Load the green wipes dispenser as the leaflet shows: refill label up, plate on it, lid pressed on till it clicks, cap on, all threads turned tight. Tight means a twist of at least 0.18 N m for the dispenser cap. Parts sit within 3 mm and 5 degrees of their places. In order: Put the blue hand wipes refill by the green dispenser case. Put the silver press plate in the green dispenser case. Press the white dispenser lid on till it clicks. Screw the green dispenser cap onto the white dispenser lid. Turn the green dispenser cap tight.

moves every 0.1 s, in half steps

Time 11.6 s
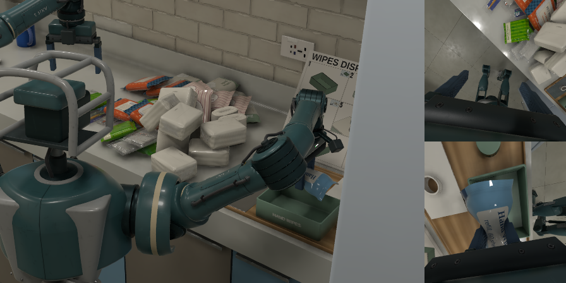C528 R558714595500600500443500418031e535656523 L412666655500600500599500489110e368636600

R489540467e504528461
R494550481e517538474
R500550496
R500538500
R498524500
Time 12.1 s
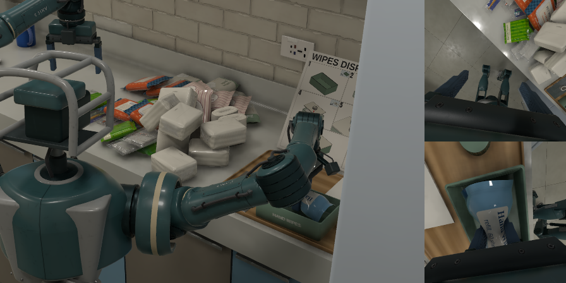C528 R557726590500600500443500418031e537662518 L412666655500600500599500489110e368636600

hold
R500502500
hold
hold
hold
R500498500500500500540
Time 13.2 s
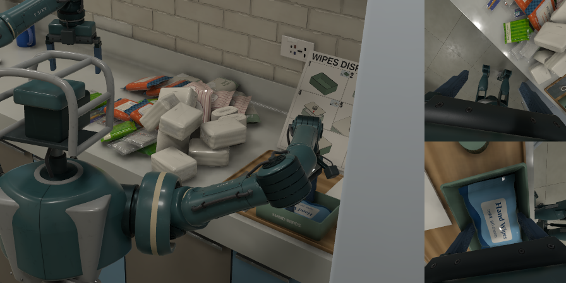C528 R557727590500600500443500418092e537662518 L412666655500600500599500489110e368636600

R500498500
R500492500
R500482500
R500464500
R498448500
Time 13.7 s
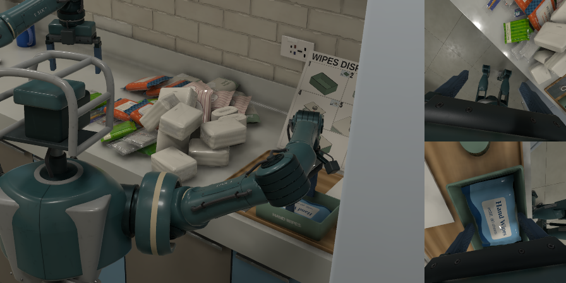C528 R557723590500600500443500418092e536661518 L412666655500600500599500489110e368636600

R476452521
R448466545
R432482561500502500500
R425494568
R421500570
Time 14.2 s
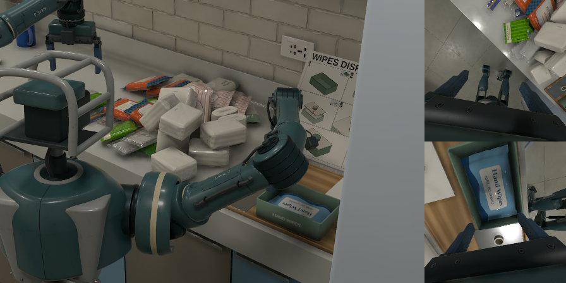C528 R543715602500600500442500419092e536656527 L412666655500600500599500489110e368636600

R421502572
R428506564
R439512552502502500500e502490556
R461516534e514508537
R482518518e516516520
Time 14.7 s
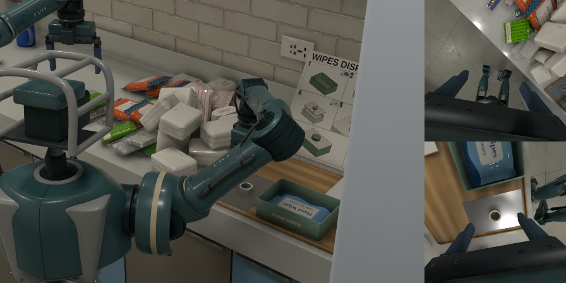C528 R526717617501600500441500419092e536651543 L412666655500600500599500489110e368636600

R495512507
hold
R500502500
hold
hold
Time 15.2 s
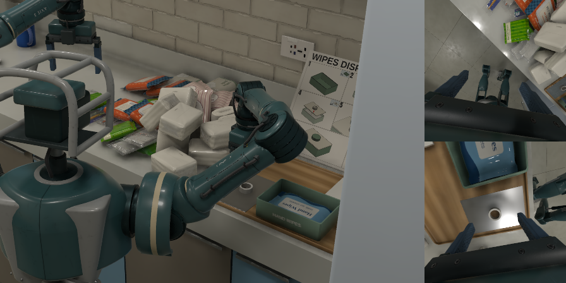C528 R526718618500600500441500419092e538653544 L412666655500600500599500489110e368636600

hold
R500508502500500500466
R498520504
R498536504
R500546502
R500544502
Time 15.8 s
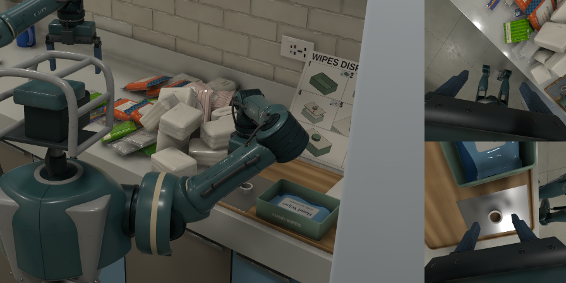C528 R525726618500600500441500419063e539654546 L412666655500600500599500489110e368636600

R500536502
R500528500
R500520500
R500512500
hold
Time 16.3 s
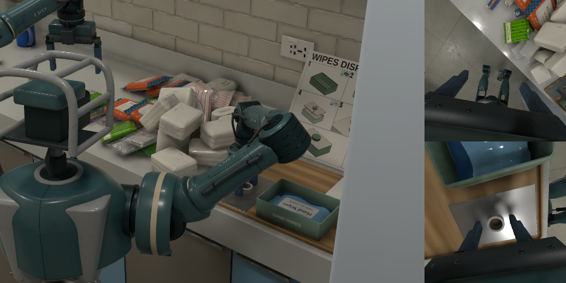C528 R525733618500600500441500419058e540655548 L412666655500600500599500489110e368636600

hold
hold
R500498500500500500460
R500498500500500500460
R500500500500500500460
R500500500500500500460
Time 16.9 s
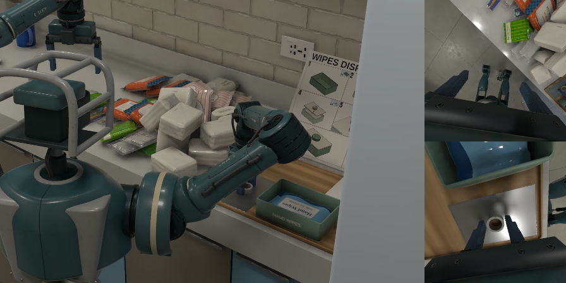C528 R525732618500600500441500419037e540655548 L412666655500600500599500489110e368636600

R500500500500500500463
hold
R500494500
R500484500
R500464500
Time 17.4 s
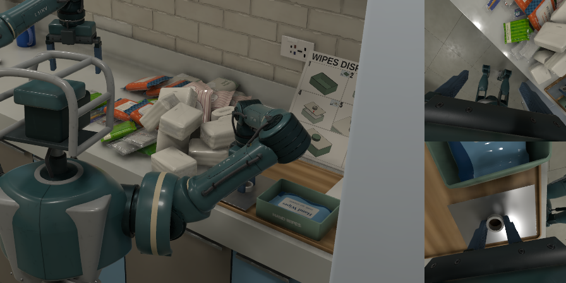C528 R525730618500600500441500419034e540655547 L412666655500600500599500489110e368636600

R500442500500498500500
R507426491500488500500
R518420480500470500500
R531432467500446500500e520530458
R545454453498424500500
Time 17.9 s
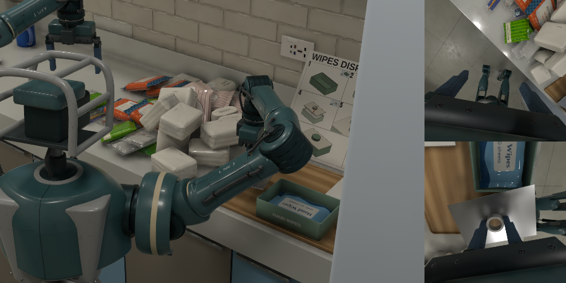C528 R530712613500600501469501405034e540656540 L412666655500600500599500489110e368636600

R555476446498412500500
R557490444498410500500
R557498444498408500500e515548450
R557502444498406500500e492516444
R555504444500410498500e480500446
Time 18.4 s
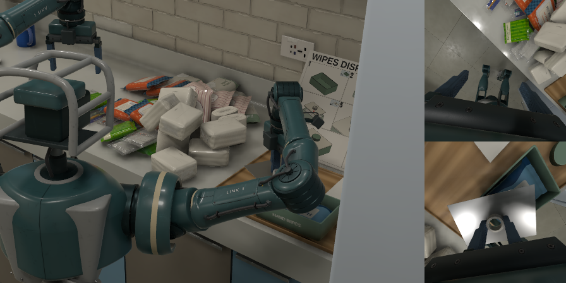C528 R546710598499600500552501415034e546670526 L412666655500600500599500489110e368636600

R551508447500416498500e483508451
R538514460500436500500e492516465
R522518478498464500500
R509514491498484498500
hold
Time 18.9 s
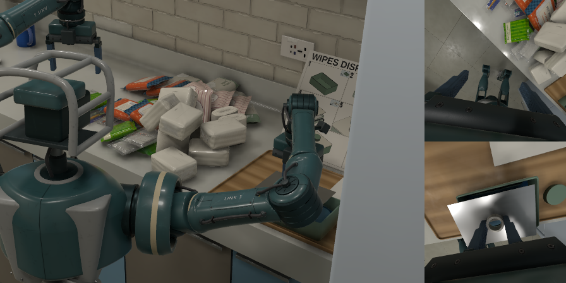C528 R553714591500600500582500443034e544673518 L412666655500600500599500489110e368636600

hold
hold
hold
R508506497
R516512496
R518514496502500502500
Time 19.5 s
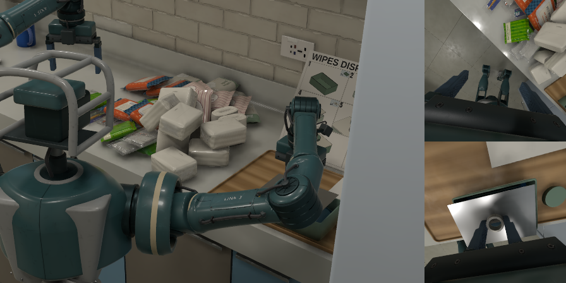C528 R555716591500600500582500443034e544673517 L412666655500600500599500489110e368636600

R516512496
R510512497
R504516500
R500524500
R500528500
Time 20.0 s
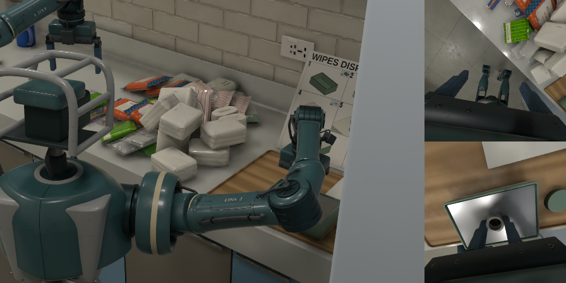C528 R557721590499600501582501443034e544675516 L412666655500600500599500489110e368636600

R500524500
R498516500
R500508500
hold
hold
R500502500500500500532
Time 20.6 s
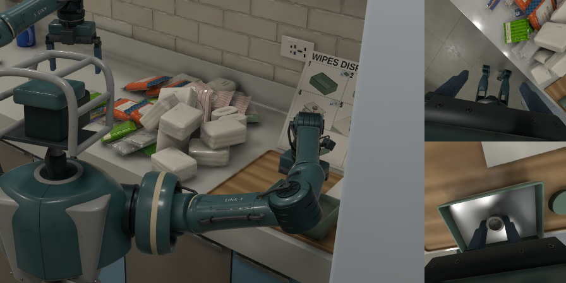C528 R557725590499600501582501443034e544675516 L412666655500600500599500489110e368636600

hold
hold
hold
hold
hold
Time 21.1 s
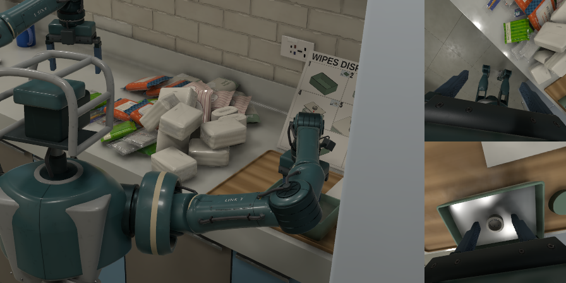C528 R557725590499600501582501443066e544675516 L412666655500600500599500489110e368636600

R500498500
R500488500
R504478502
R519466508
R540458516
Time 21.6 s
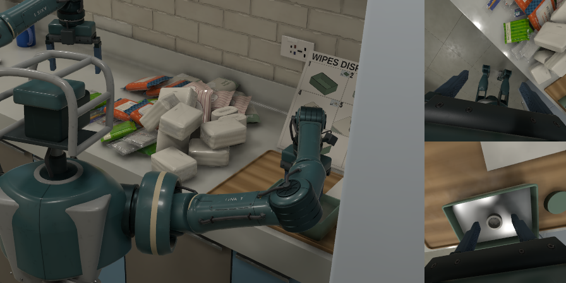C528 R559720591499600501582501443066e544675517 L412666655500600500599500489110e368636600

R565464526e517494545
R582476536e518490558
R591488541e521496566
R593494541e515488571
R590500537500500498500e509486573
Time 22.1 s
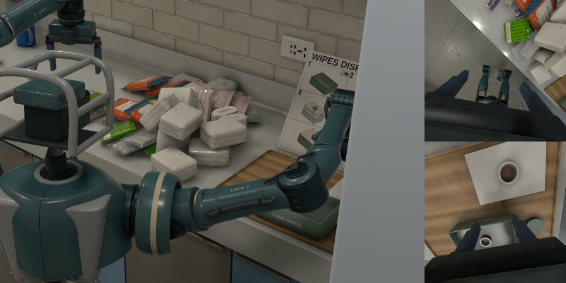C528 R580714600498600501582502443066e549673533 L412666655500600500599500489110e368636600

R586500537
R580504538
R572510535
R553514525
R527518513
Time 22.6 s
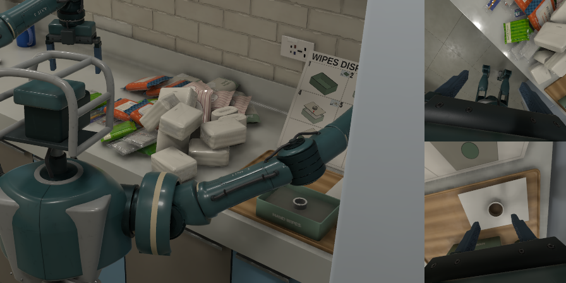C528 R600717608498600500582501442066e550672554 L412666655500600500599500489110e368636600

R513512507
hold
hold
R500500500
hold
R498506500
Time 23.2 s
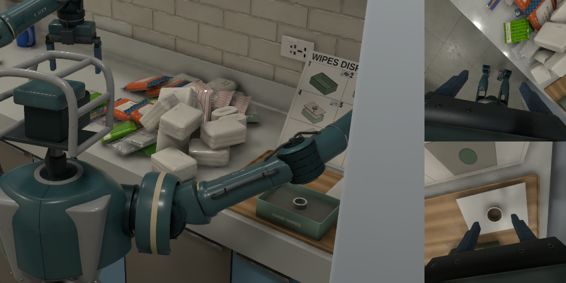C528 R602718609499600500582501442066e550673555 L412666655500600500599500489110e368636600

R498514500
R498526500
R498538500
R498542500
R500536500500500498500
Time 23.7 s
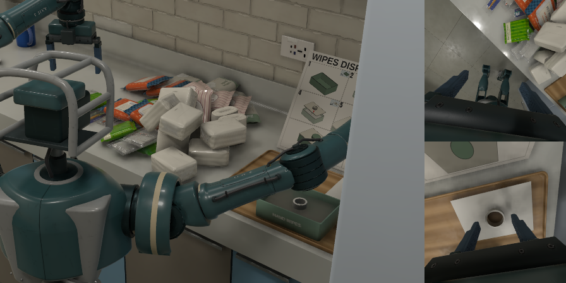C528 R601726609499600500582501442066e552676553 L412666655500600500599500489110e368637600

R500528500
R500522500
R500514500
hold
hold
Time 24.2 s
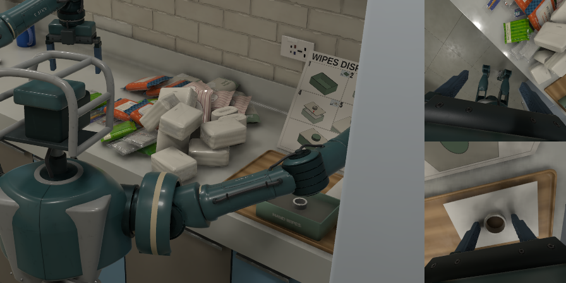C528 R601731609500600500582500442066e553678552 L412666655500600500599500489110e368636600

R500500500500500500460
R500500500500500500460
R500500500500500500460
R500500500500500500460
R500500500500500500460
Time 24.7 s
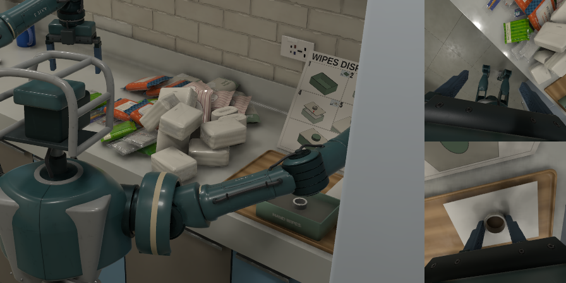C528 R601731609500600500582500442044e553678552 L412666655500600500599500489110e368636600

R500500500500500500490
R500500500500500500490
R500492500500500500490
R500478500
R494454497
R487430491
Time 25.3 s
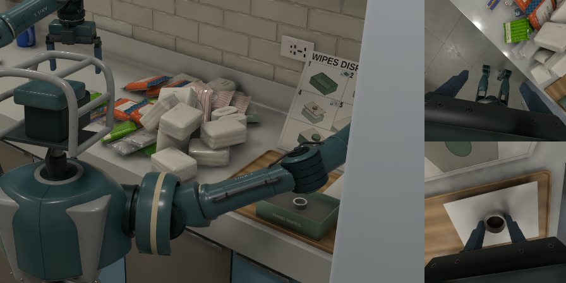C528 R601726609500600500582500442044e552676552 L412666655500600500599500489110e368637600

R470420479
R448428465
R433446455e486482425
R422468448e479480416
R416486442e475484410
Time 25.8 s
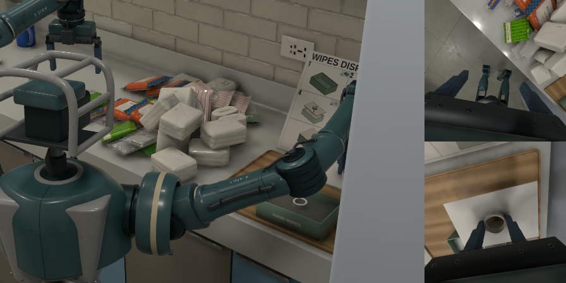C528 R586709600501600501582500443044e548669536 L412666655500600500599500489110e368636600

R409496439e469490409
R410504441
R416510444
R433514455
R459520474
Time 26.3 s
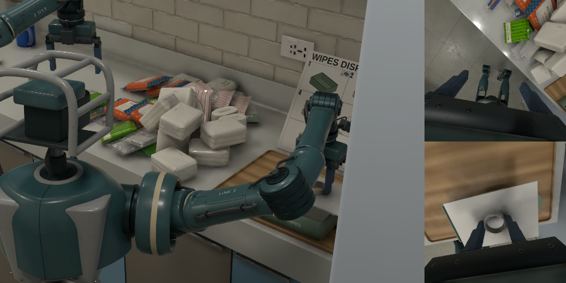C528 R564710585501600501582500443044e539667514 L412666655500600500599500489110e368636600

R481520488
R492510497
R498500500500500502500
hold
hold
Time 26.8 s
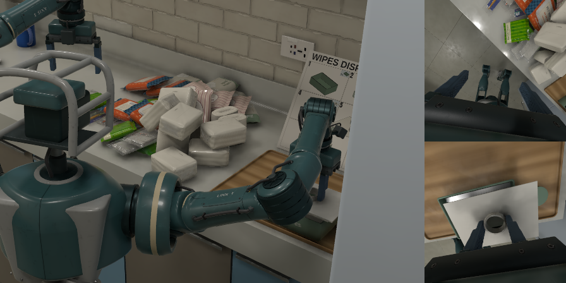C528 R562713583500600500582501443044e538668512 L412666655500600500599500489110e368636600

R495502507498500500500
R491504513496500498500
R484508524494500499500
R481510530494500501500
R483508526494500501500
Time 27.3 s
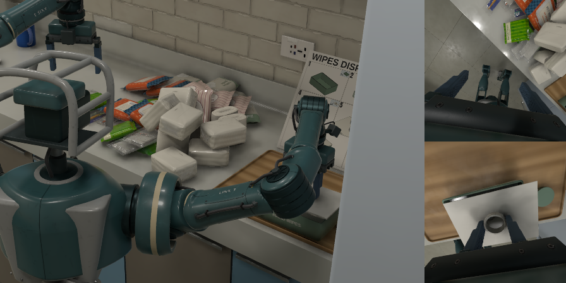C528 R558714588500600496582498443044e540667517 L412666655500600500599500489110e368636600

R488506517496500500500
R495510509
R498514504
R499512506
R499504510
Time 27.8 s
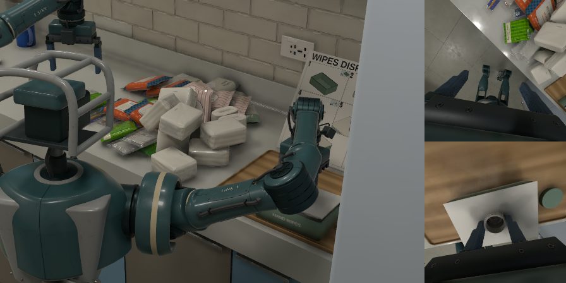C528 R557717591500600494582497443044e541667520 L412666655500600500599500489110e368636600

R499502506502500500500
R498506504508500499500
R500508502510500499500
R500510500508500499500
R500514500
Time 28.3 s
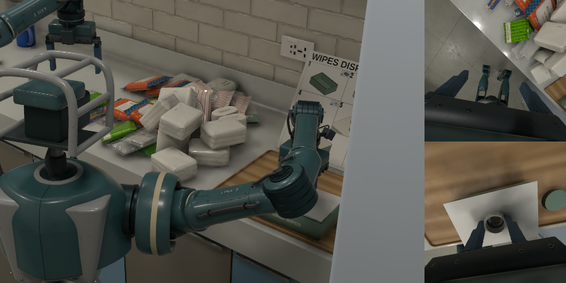C528 R557719591500600500582500443044e541668518 L412666655500600500599500489110e368636600

R500520500
R500528500
R500534500
R500534500
hold
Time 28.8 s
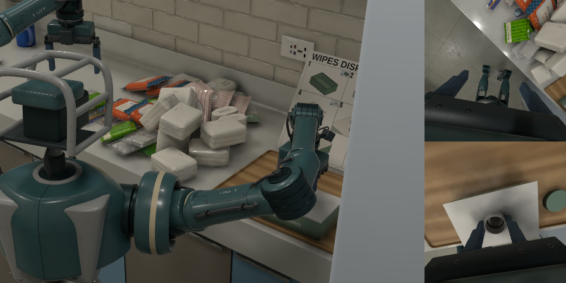C528 R557719591501600501582500443044e541668517 L412666655500600500599500489110e368636600

hold
R500522500
R500512500
R500502500
R500494500
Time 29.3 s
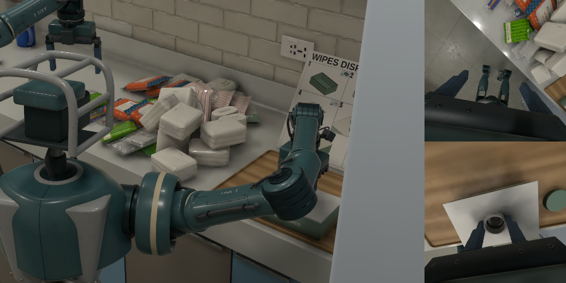C528 R557719591500600501582500443044e541668517 L412666655500600500599500489110e368636600

R500492500
hold
hold
hold
R498494500500500500527
hold
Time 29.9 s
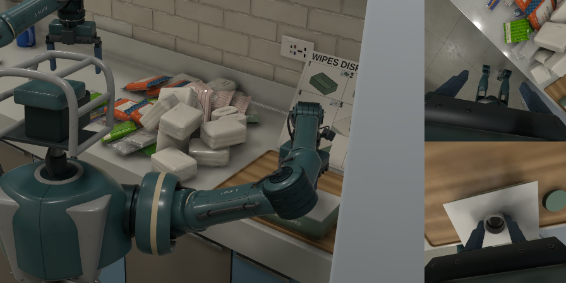C528 R557719591500600500582500443044e541668517 L412666655500600500599500489110e368636600

hold
hold
hold
hold
hold
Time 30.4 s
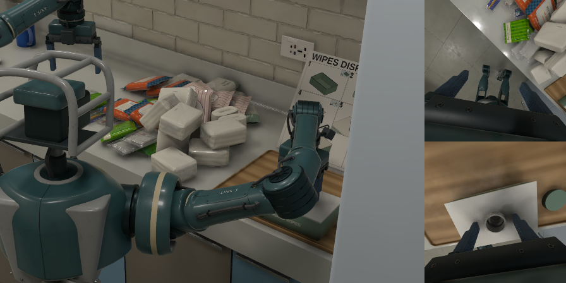C528 R557718591500600500582500443071e541668517 L412666655500600500599500489110e368636600

R500492500
R502480498500498500500
R511462491500486500500
R526446481500468500500
R547456465500442500500
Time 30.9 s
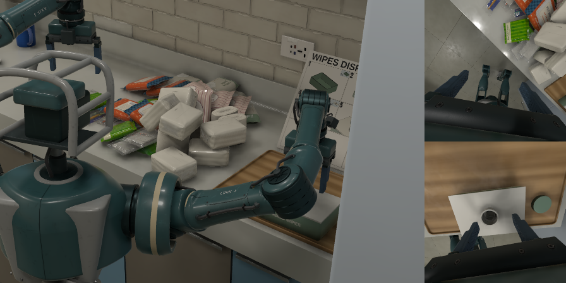C528 R561709588500600500591500458071e540668517 L412666655500600500599500489110e368636600

R565478451500418502500
R577494444500406502500
R578500442500404500500
R577506442500404498500
R577514444498404498500
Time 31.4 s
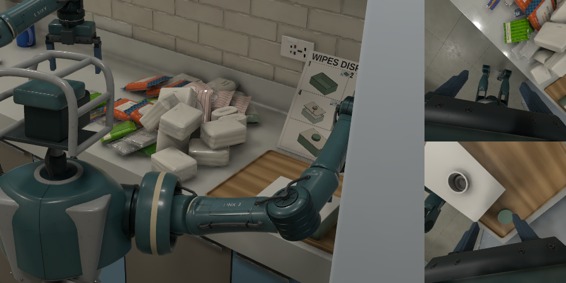C528 R581708573500600501590500543071e543677513 L412666655500600500599500489110e368636600

R562532455498422500500e501510494
R545550469500444500500e491492489
R526548481500468498500e487486489
R509534493e491490493
R502518500e496494496
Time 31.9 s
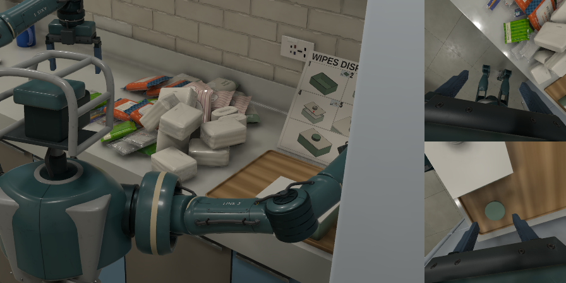C528 R590718567499600500569500573071e542677511 L412666655500600500599500489110e368636600

R500506500
hold
hold
R498508502
R496518504
R496534504
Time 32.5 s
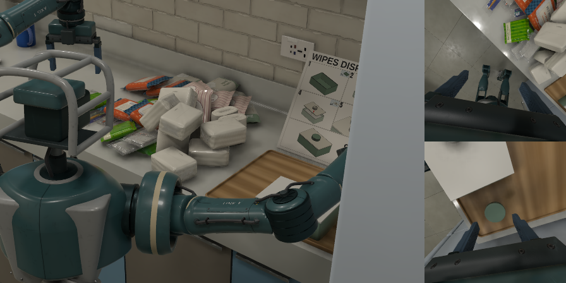C528 R589721568500600500569500572071e541677510 L412666655500600500599500489110e368636600

R498546504
R498546502
R500538500
R500528500
R500520500
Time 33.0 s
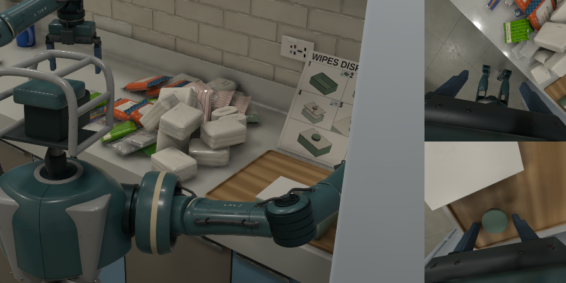C528 R589731568500600501569500572071e542679509 L412666655500600500599500489110e368636600

R500510500
R500504500
hold
hold
R500498500500500500460
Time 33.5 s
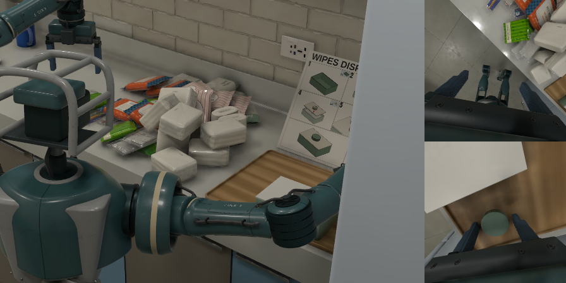C528 R589733568500600500569500572071e542679509 L412666655500600500599500489110e368636600

R500498500500500500460
R500500500500500500460
R500500500500500500460
R500500500500500500490
R500500500500500500490
R500498500500500500490
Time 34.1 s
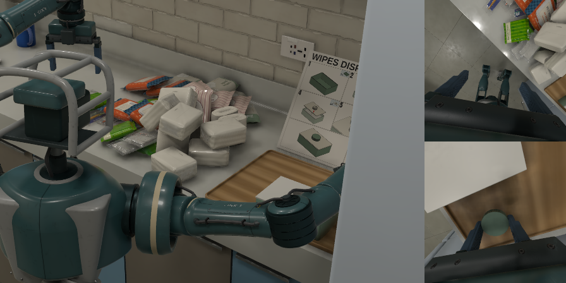C528 R589732568500600500569500572052e542679509 L412666655500600500599500489110e368636600

R500488500
R500472500
R496448502500494500500
R491428507500484500500
R477418514500464500500e497478512
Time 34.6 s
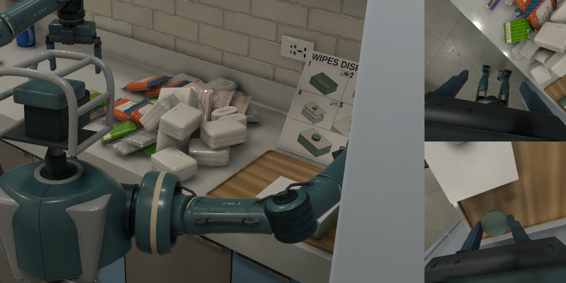C528 R588720569500600501562500578052e541677510 L412666655500600500599500489110e368636600

R462420524500440500500e487456515
R451438535500418500500e487458515
R442460542500404500500e489466513
R440482544500400500500e497486510
R440492544500400500500e499488510
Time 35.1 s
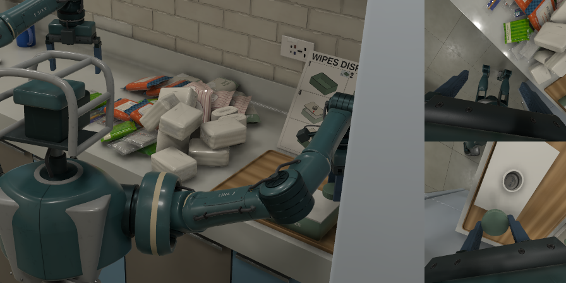C528 R573707580500600500484500599052e539668514 L412666655500600500599500489110e368636600

R442498542500400502500e505496512
R440502542500400502500
R442508540500404500500
R449510535500412500500
R466516526500438500500
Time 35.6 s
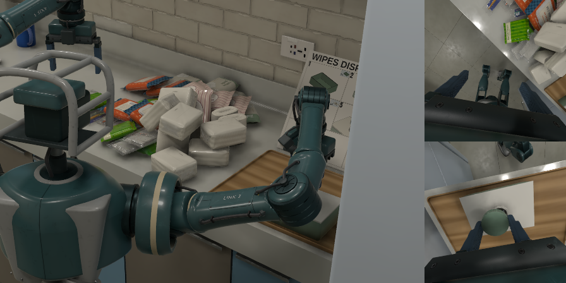C528 R558709590500600500414500550052e543672518 L412666655500600500599500489110e368636600

R483520514500468500500
R492512505500488502500
hold
hold
hold
R502506502496500500500
